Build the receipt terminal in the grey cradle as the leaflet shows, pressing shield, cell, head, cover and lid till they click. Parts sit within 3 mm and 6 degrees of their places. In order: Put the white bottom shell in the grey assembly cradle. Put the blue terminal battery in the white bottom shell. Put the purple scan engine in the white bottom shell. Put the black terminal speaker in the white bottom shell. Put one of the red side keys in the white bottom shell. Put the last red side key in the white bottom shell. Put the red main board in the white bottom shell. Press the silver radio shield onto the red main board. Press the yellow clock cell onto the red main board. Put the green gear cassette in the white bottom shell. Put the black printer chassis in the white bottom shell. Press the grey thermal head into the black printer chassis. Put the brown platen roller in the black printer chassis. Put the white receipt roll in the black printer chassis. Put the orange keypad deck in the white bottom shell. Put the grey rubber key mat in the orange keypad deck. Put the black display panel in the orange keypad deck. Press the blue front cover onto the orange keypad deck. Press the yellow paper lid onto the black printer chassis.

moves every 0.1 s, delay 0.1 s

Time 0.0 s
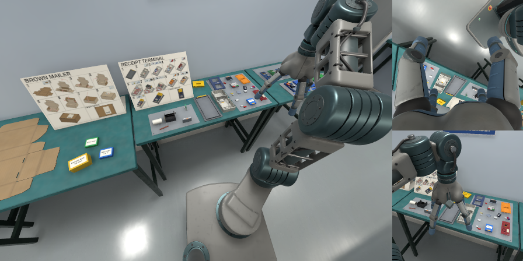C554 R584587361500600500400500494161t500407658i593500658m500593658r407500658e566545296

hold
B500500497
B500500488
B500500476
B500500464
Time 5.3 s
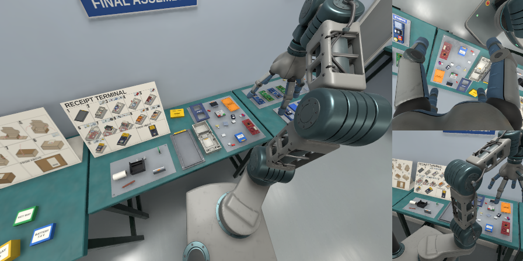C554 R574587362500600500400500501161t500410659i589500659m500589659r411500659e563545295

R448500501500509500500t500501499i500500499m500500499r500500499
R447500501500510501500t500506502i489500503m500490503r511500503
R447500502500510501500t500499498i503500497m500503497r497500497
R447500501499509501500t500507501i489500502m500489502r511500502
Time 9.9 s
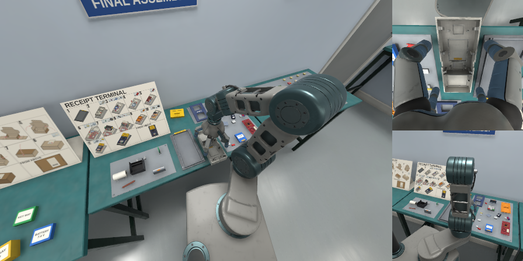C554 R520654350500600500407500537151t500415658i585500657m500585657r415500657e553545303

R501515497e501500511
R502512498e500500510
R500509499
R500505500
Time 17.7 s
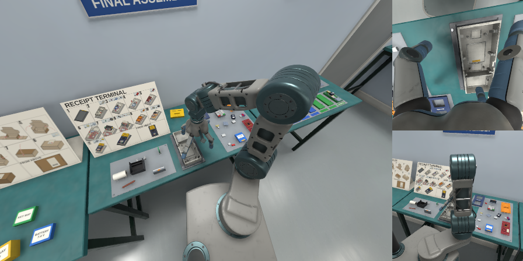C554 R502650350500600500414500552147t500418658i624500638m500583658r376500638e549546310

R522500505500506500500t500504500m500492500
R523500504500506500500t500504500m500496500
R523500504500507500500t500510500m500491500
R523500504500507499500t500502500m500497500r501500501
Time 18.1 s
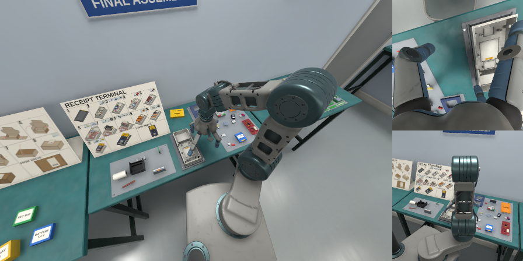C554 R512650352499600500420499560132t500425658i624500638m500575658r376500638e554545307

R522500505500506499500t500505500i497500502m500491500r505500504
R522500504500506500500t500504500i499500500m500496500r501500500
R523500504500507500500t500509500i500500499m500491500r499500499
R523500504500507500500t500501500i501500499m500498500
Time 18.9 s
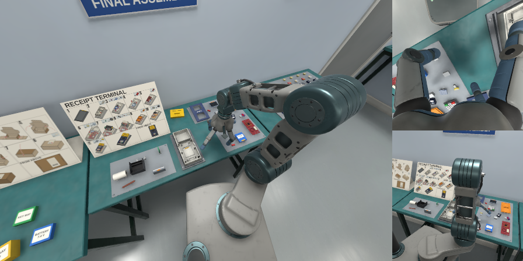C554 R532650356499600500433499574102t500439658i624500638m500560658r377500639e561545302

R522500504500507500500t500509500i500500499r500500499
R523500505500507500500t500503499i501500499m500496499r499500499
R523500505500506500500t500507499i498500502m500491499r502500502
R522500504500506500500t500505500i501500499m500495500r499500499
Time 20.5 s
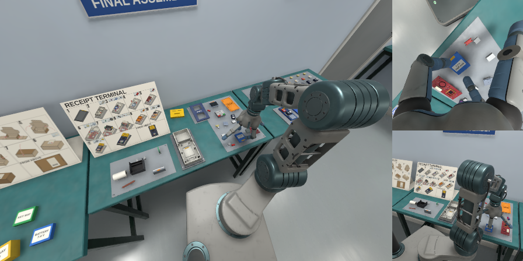C554 R565652362499600500461500592046t500467657i624500638m500532657r376500639e570546303

Rt500504499i499500501m500493498r501500501
Rt500500501i500500499m500501501r499500500
hold
Ri501500499
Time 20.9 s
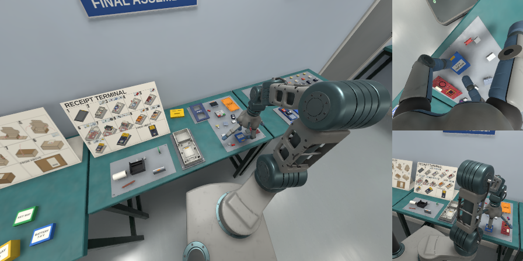C554 R565652362500600500461499592039t500470657i623500639m500528656r376500638e570546302

Rt500499500
Ri500500501
Ri500500501
R500501500
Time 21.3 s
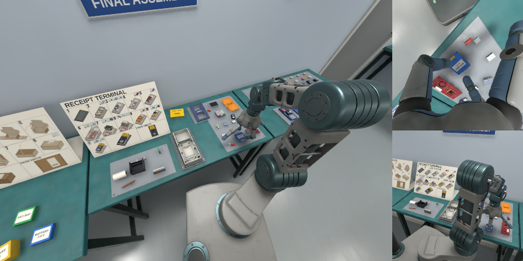C554 R565652362500600500461499592044t500468657i624500638m500531658r376500638e570546302

R500506500
R500510500
R499513500
R499513500
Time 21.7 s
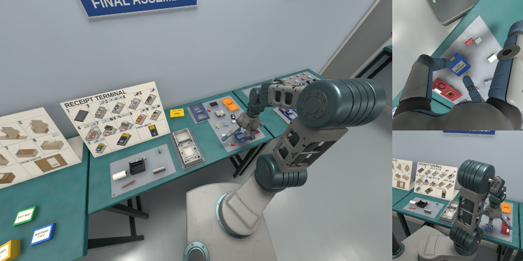C554 R565655362500600500461500592044t500468657i624500638m500531658r376500638e569546304

R500511500
R500509500
hold
R500501500
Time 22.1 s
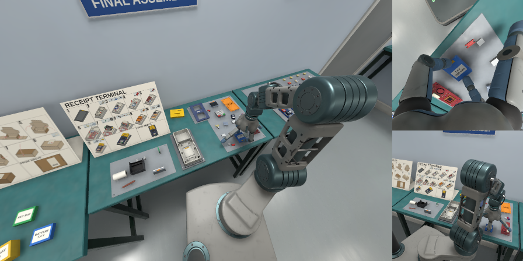C554 R564659362500600500461500592044t500468657i624500638m500531657r376500638e569547307

Rt500505500m500495500
hold
Rt500505500m500495500
Rt500506499m500493499
Rt500506499
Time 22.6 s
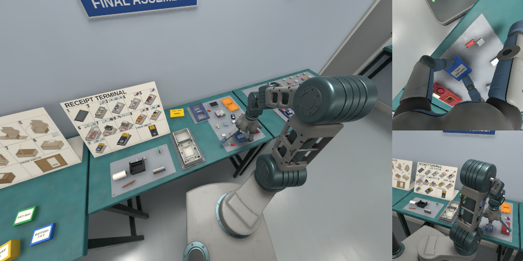C554 R565659362500600500461499592041t500470658i624500638m500530658r376500638e569547307

Rt500501500m500497499
Rt500504498i498500501m500494497r502500502
Ri495500504m500493497r505500505
Ri493500506r507500506
Ri493500505r506500505
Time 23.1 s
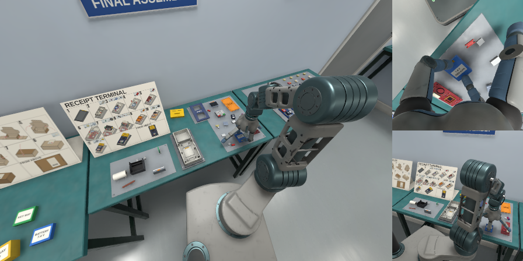C554 R565659362500600500461499592036t500473657i621500640m500527657r378500640e569547307

Ri493500505r505500504
Ri493500505r505500504
Rr505500504
R500500500i495500503
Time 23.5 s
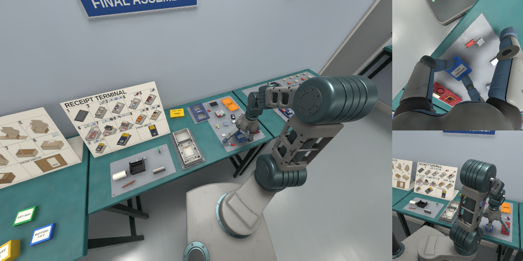C554 R565659362500600501461499592036t500473657i612500647m500527657r385500646e569547307

R500493500i496500503r501500500
R499483500r498500499
R496473499500496499500r499500499
R492469498499490499500r502500502
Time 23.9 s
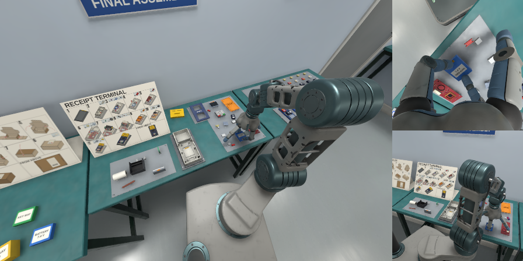C554 R564654362500600501461499592036t500473657i608500651m500527657r386500647e569546305

R484475495499480500500i499500500r502500501
R477485493500472500500
R473493492500468500500r498500499
R472497492499467500500
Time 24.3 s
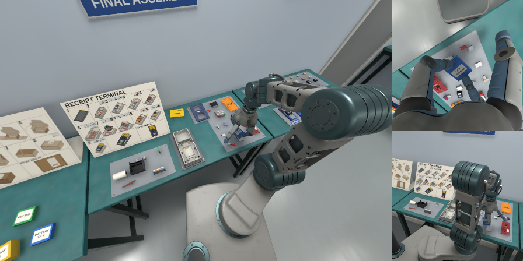C554 R557645360500600501433500574036t500473657i607500651m500527657r388500648e569545298

R473499492499467500500
R473500492500467501500
R472500492500468501500
R473500492500468500500
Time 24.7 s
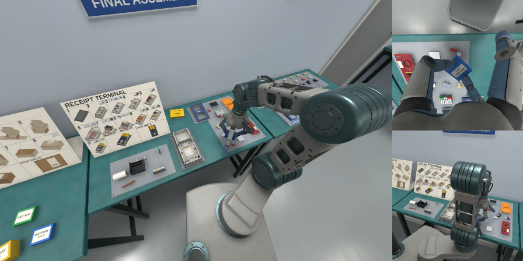C554 R545645356500600500406500533036t500473657i607500651m500527657r387500647e568545297

R473500492500468500500
R473500492500467501500
R473500492500467501500
R473500492500468500500
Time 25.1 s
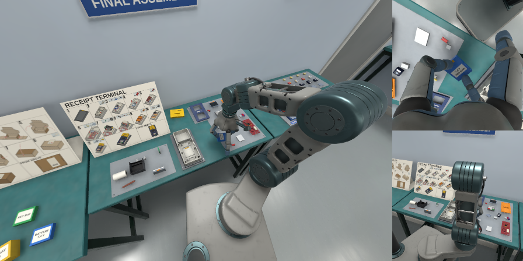C554 R533645353500600500401500485036t500473657i607500651m500527657r386500647e566545298

R472500492500468500500
R473500492500467500500
R473500492500467500500
R473499492500468500500
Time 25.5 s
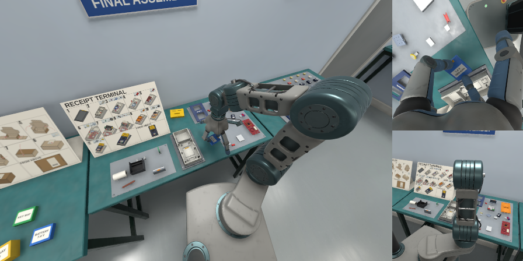C554 R523645350500600500416500445036t500473657i607500651m500527657r386500647e563545300

R473499492500468500500
R473500492500468501500
R473500492500467501500
R473500492500467500500
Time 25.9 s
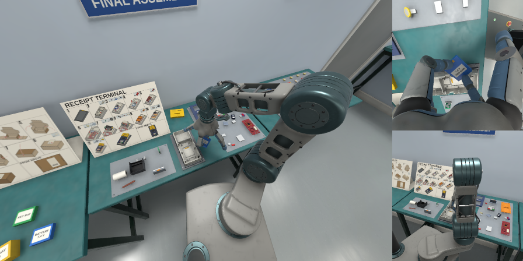C554 R510645346500600500457500410036t500473657i607500651m500527657r386500647e559545304

R473500492500468500500
R473501492500468500500
R473503491500467500500
R474506492500468501500
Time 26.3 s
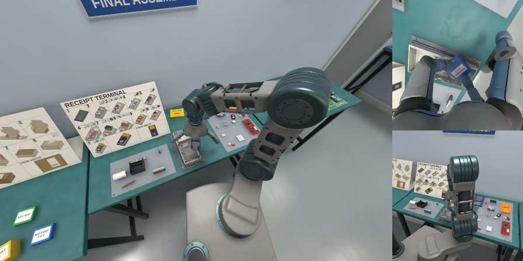C554 R498645342500600500505500400036t500473657i607500651m500527657r386500647e552545307

R479515494500475501500
R486522496500483500500
R493522498500491500500
R498517499
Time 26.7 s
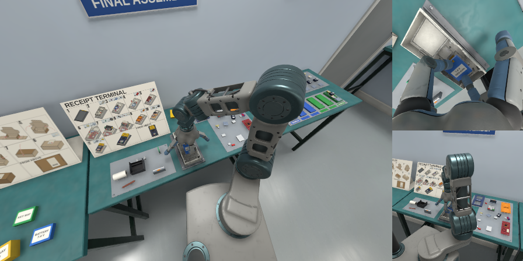C554 R490652340500600500538500408036t500473657i607500651m500527657r386500647e543546311

R501510500
hold
R500500500
hold
hold
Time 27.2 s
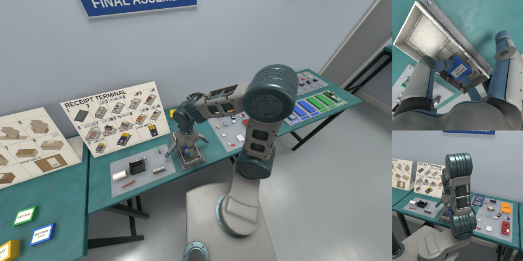C554 R490656340500600500539500408036t500473657i607500651m500527657r386500647e540547313

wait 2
R500501500
R500503500
R500504500
R500504500
R500505499
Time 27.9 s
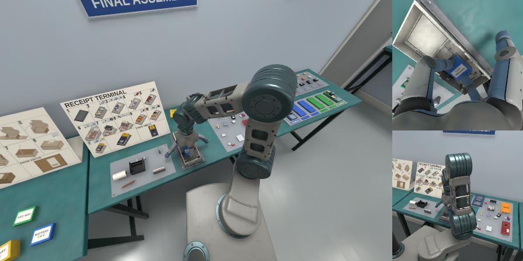C554 R490657340500600500539500408036t500473657i607500651m500527657r386500647e540547313

R500505499
R500503500
hold
R500501500
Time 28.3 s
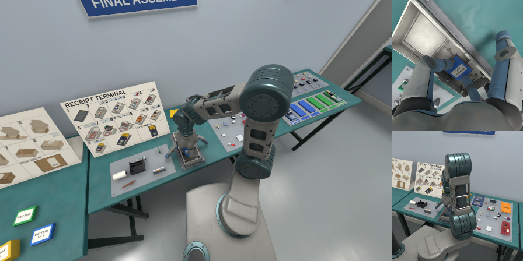C554 R490659339500600500539500408036t500473657i607500651m500527657r386500647e539547314

hold
hold
R500500500
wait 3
Ri501500500m500494498r499500499
Rt500501500i507500496m500498499r495500496
Rt500497500i514500490m500502500r492500493
Rt500495500i514500490m500505500r491500492
Ri511500491r495500495
Rt500497500m500504500r497500497
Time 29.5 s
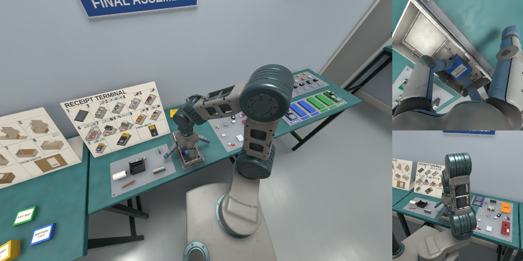C554 R490659339500600500539500408038t500471657i616500645m500528657r381500642e539547313

hold
hold
hold
R500491500t500501500
R501481501500501500500
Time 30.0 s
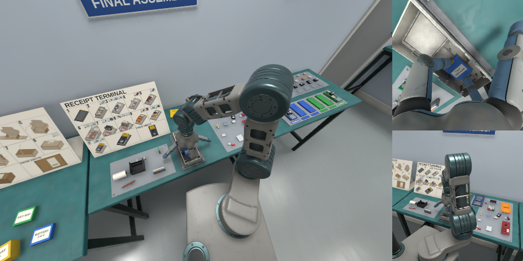C554 R490659339500600500539500408046t500467657i624500638m500532657r377500639e539547313

R503470503500506500500
R507465506500514500500
R513472510500526499500t500503499i499500501m500495498r502500502
R519483515500537499500t500502500i500500499m500498500r499500499
